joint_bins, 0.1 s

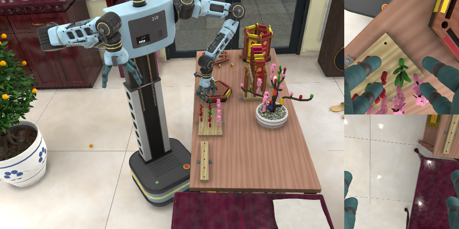R joints 131 56 -107 95 114 -105 -23, 455 -287 570, 0 0 -100, 47 88 0, 112, tips 19 -66 131, 19 66 131, -19 66 131, -19 -66 131. L joints 63 69 -125 129 37 -56 4, 227 253 114, 0 0 -100, -23 97 0, 46, tips 19 31 131, 19 -31 131, -19 -32 131, -19 31 131. Torso joints 867. Base. Camera 1416 -566 1197, -69 34 -64, 51 86 -9

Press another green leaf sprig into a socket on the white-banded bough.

128 128 128 128 128 128 128 255 128 128 128 128 128 128 128 128 128 128 128 128 121 120 129 117 125 134 132 87 128 126 128 128 130 128 128 129 128 128 127 128 128 128 128 128
